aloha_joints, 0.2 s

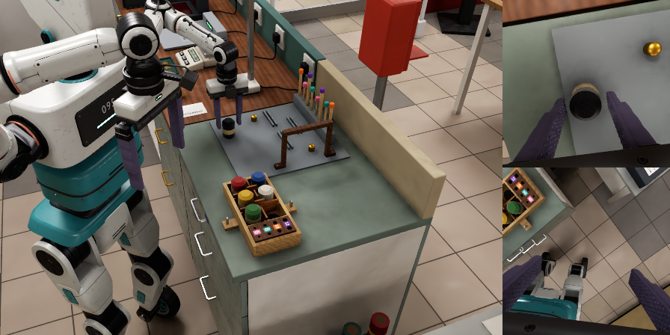R joints 152 25 -123 83 -37 99 -135, 411 -158 422, 0 0 -100, 0 -100 0, 128. L joints 86 118 -97 134 84 -81 -27, 213 459 66, 0 0 -100, 69 73 0, 60. Torso joints 402. Base. Camera 905 -733 1024, -35 68 -64, 89 45 -1
[1.506, 2.054, -1.695, 2.337, 1.469, -1.421, -0.471, 0.47, 2.655, 0.438, -2.147, 1.440, -0.649, 1.733, -2.355, 1.00, 0.402, 0.000, 0.000, 0.000]

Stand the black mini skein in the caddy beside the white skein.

[1.506, 2.055, -1.694, 2.337, 1.470, -1.421, -0.472, 0.29, 2.655, 0.438, -2.147, 1.440, -0.649, 1.734, -2.355, 1.00, 0.402, 0.000, 0.000, 0.000]
